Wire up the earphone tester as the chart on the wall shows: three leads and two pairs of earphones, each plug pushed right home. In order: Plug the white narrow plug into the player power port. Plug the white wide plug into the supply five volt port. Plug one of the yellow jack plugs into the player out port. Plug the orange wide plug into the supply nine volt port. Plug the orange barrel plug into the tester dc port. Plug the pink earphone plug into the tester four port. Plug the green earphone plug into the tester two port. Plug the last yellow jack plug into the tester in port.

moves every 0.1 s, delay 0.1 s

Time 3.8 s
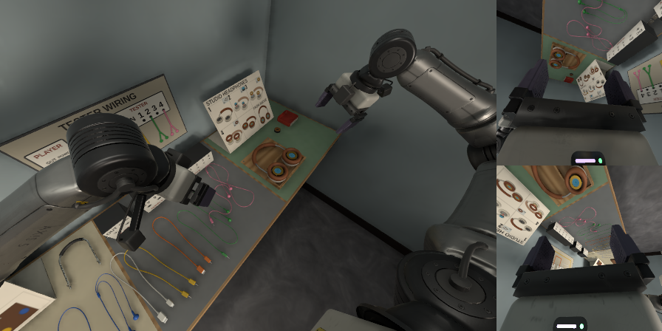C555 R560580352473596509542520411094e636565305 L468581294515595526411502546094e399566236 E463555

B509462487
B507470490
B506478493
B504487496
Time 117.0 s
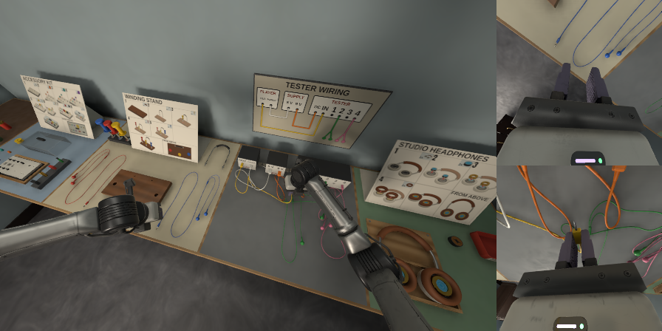C554 R551669337496600506600504496010e588636262 L419641301493595531597499526030e356572244 E500554

R544504514495517497500
R531507517497511498500
R518509517499505499500
R509509516500502499500
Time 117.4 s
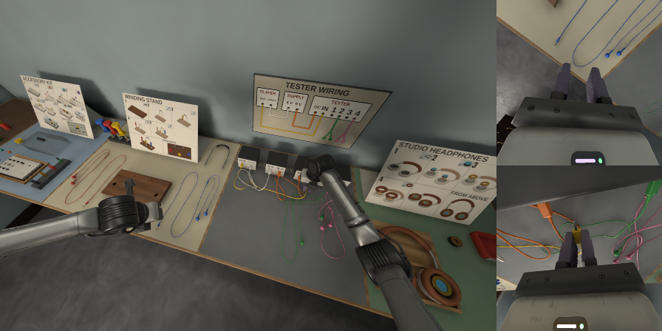C554 R568671343500600500597500474010e593632264 L419641301493595531597499526030e356572244 E500554

R503507511
R501504506
hold
hold
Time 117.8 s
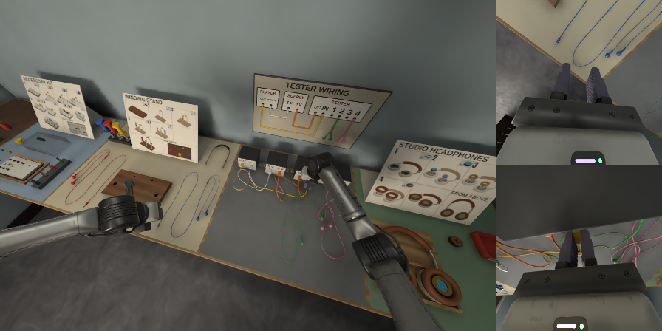C554 R569673347500600500596500473010e590630268 L419641301493595531597499526030e356573244 E500554

hold
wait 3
R500500502
R501500503
R501500506
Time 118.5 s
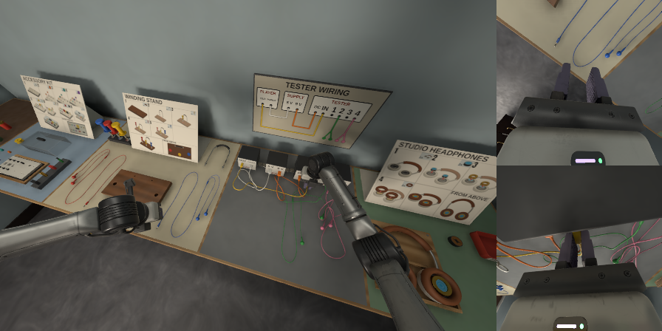C554 R569673347500600500596500474010e590630268 L419641301493595531597499526030e356572244 E500554

R502500507
R502499508
R502499507
R501499505
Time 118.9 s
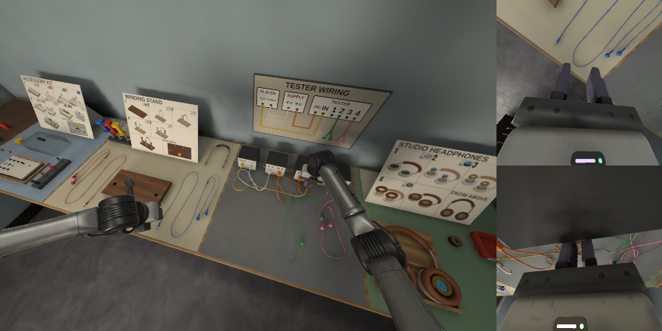C554 R570673350500600500596500474010e589628270 L419641301493595531597499526030e356572244 E500554

R501499504
hold
R500499502
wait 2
R500499503
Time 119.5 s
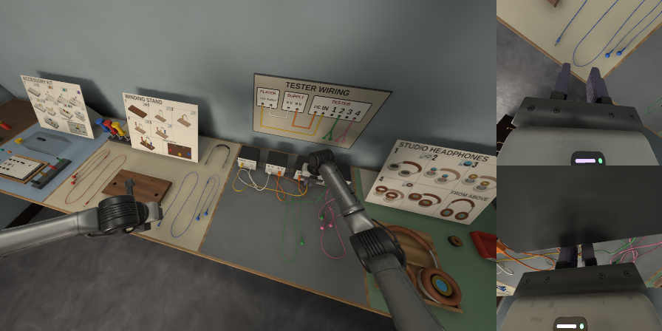C554 R570673351500600500596500473010e588627271 L419641300493595530597499526030e356572244 E500554

R501499505
R502499508
R502499509
R502499510
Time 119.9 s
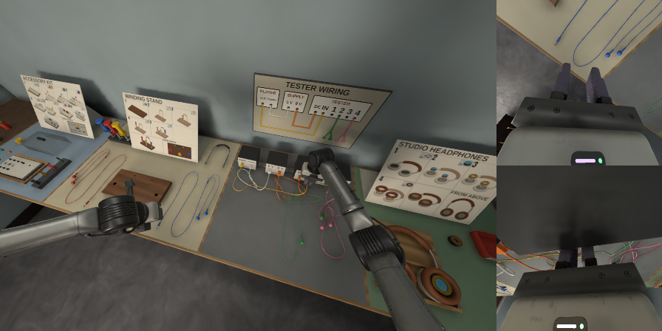C554 R571673352500600499596500474010e587626273 L419641300493595530597499526030e356572245 E500554

R502499509
hold
hold
hold
R502499509
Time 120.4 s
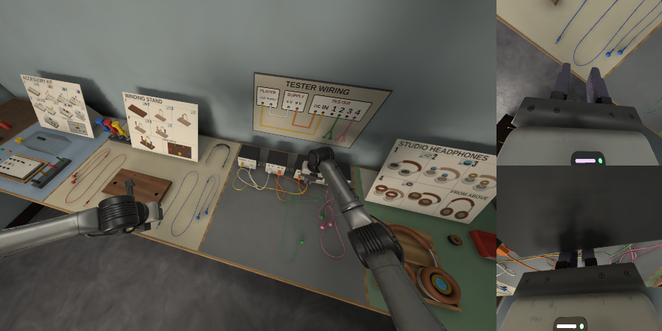C554 R571673353500600499596500474010e586625274 L419641300493595530597499526030e356572245 E500554

hold
R502499508
R501499504
R500499500
R499499500
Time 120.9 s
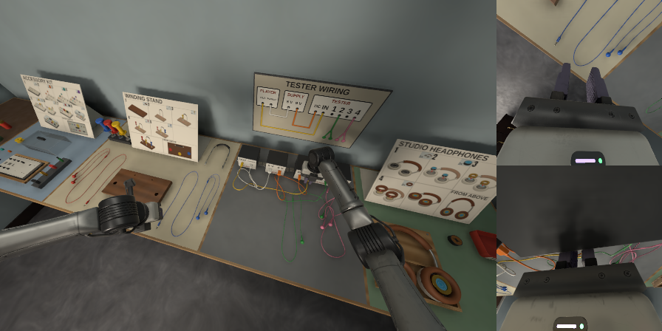C554 R571673353500600499596500474010e587625274 L419641300493595530597499526030e356572245 E500554

hold
hold
R499499499500500500515
hold
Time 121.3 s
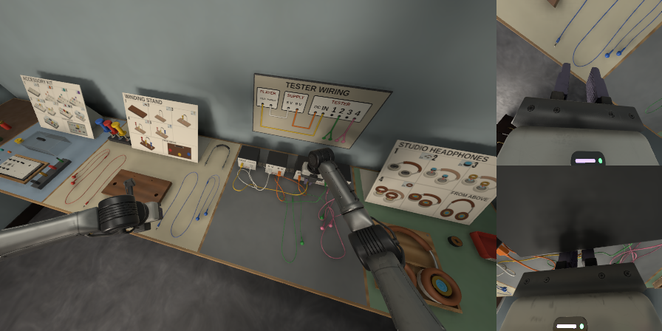C554 R571673353500600500596500474010e587626273 L419641301493595531597499526030e356572244 E500554

hold
hold
hold
hold
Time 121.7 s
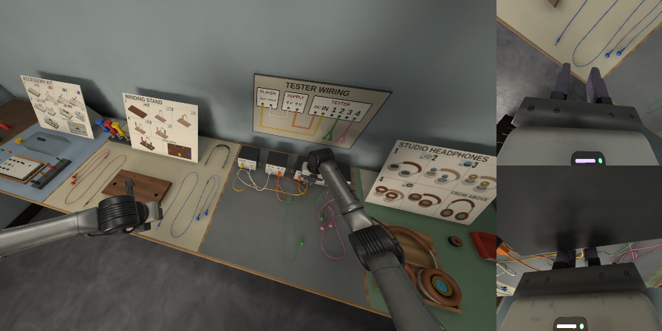C554 R571673352500600500596500474025e587626272 L419641301493595531597499526030e356572244 E500554

hold
hold
hold
R500498500
R500495499
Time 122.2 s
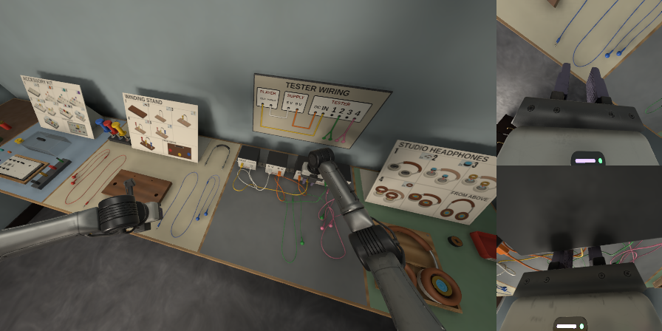C554 R571673352500600500596500474025e587626272 L419641301493595531597499526030e356572244 E500554

R500487494
R500479488501500500500
R502470480503500500500
R505464472505500499500
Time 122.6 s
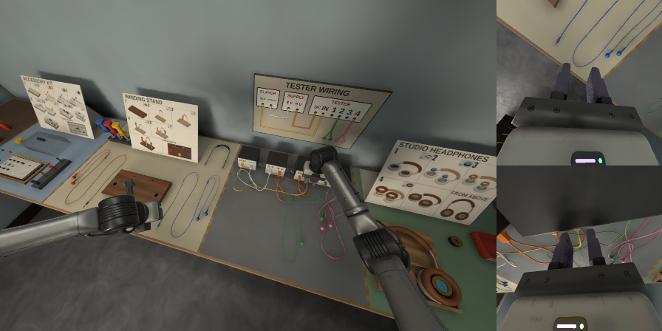C554 R571664348500600502596500473025e593628268 L419641301493595531597499526030e356573244 E500554

R508462464507500499500
R510465457508500498500e541502468
R510472451508500498500e554489464
R510479446509500498500e553486460
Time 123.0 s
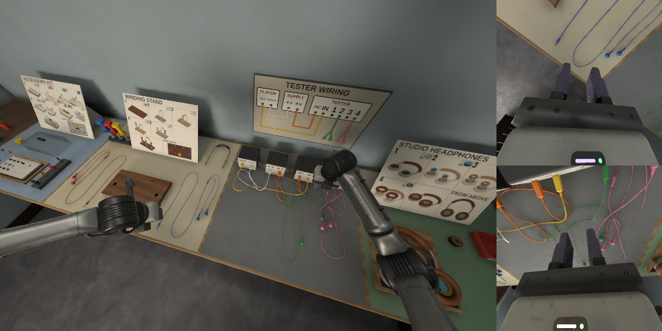C554 R574650330503599514596501473025e610628255 L418641301493595531597499526030e356572244 E500554

R510483443509500498500
R509485444509499498500
R507487451507499499500
R507489461506500499500
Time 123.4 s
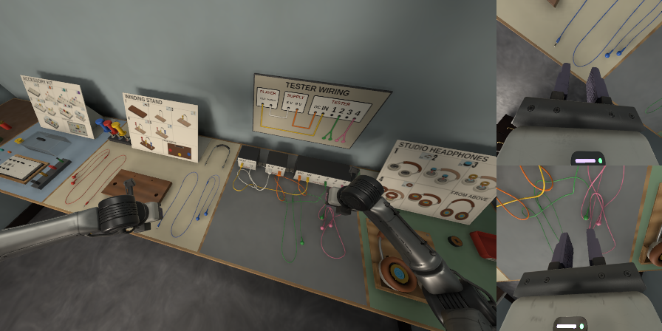C554 R578643308506596527597501474025e626625237 L419641300493595530597499526030e356572244 E500554

R505493476504500499500
R502497488
R500499496
R500500499
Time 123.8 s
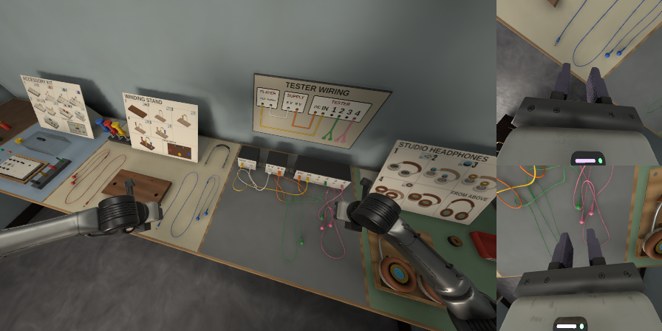C554 R579641301507595531597501474025e630623231 L419641301493595531597499526030e356573244 E500554

hold
hold
hold
hold
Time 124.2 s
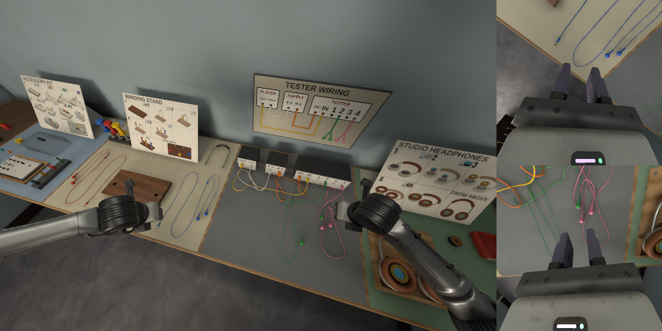C554 R580641300507595531597501474025e630623231 L419641301493595531597499526030e356572244 E500554

hold
hold
hold
hold
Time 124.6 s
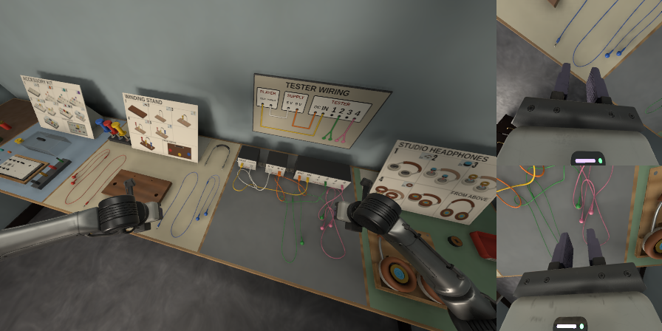C554 R580641300507595530597501474025e630623231 L419641301493595531597499526030e356572244 E500554

hold
hold
hold
hold
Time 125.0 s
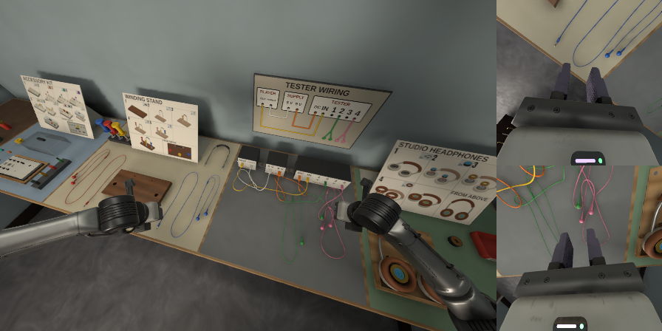C554 R580641301507595530597501474025e630623231 L419641301493595531597499526030e356573244 E500554

done
